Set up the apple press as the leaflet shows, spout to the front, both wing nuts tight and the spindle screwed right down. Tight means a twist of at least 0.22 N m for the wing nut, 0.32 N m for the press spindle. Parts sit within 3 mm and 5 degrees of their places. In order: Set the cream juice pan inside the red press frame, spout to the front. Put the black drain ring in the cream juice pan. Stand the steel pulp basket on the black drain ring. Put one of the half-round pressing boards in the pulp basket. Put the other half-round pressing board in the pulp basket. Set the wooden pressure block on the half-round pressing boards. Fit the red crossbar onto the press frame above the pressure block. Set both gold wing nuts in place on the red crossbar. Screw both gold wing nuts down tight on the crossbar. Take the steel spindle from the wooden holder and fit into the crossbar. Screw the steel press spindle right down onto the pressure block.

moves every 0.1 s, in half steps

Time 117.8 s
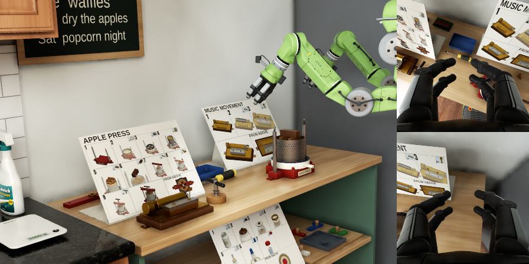C511 R629560871449577539560500580043t518470646i518530646m482530646r482470646e704559804 L552560752444578527546502589027t518522646i518479646m482479646r482521647e640562714

B507521520
R492498491500500500500 B509530528
B511539537
B513547544
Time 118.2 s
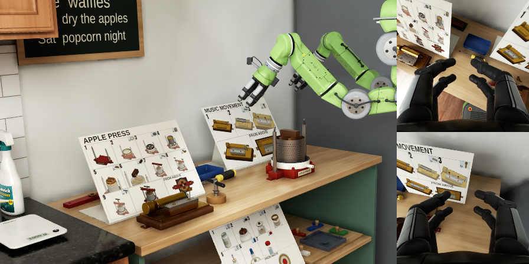C511 R610560858446577534554500584043t518470646i518530646m482530646r482470646e690559795 L543560734442578523540502592027t518522646i518479646m482479646r482521647e633562701

B515553550
B516558554
B517562558
B518565561
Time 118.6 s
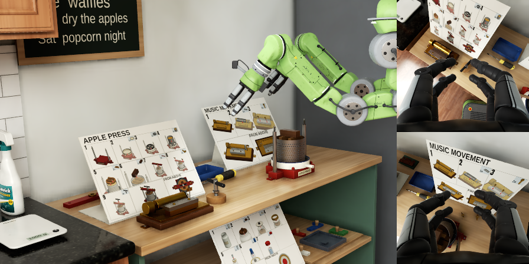C511 R570560820441577525539500592043t518470646i518530646m482530646r482470646e663559775 L525560686439578513523502597027t518522646i518479646m482479646r482521647e622562674

B518567563
B518567563
B517567563
B517564561
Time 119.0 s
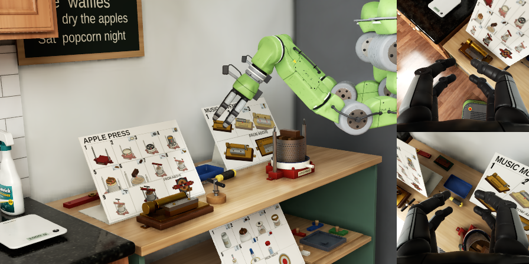C511 R537560773438577514522500598043t518470646i518530646m482530646r482470646e636559746 L516560633438578502506501600027t518522646i518479646m482479646r482521647e613562639

B516561557
B515556552
B514550546
B512542540
